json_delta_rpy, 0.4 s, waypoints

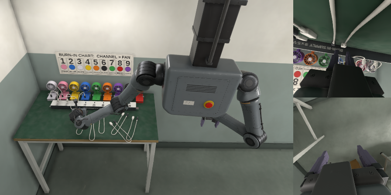R 219 -235 61, 0 0 -100, 0 -100 0, 94. L 298 717 41, 83 11 -55, -13 99 0, 25. Base. Camera -835 251 1133, 78 -1 -63, 4 -100 7

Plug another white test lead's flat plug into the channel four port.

{"right": {"position": {"x": 0.1, "y": 0.4, "z": -0.1}}, "left": {"position": {"x": 0.2, "y": 1.0, "z": -11.9}, "rotation": {"roll": 0.1, "pitch": 0.2, "yaw": -0.1}, "grip": 0.23}, "base": {"forward": -0.1, "left": -0.1, "turn_left": 0.0}}
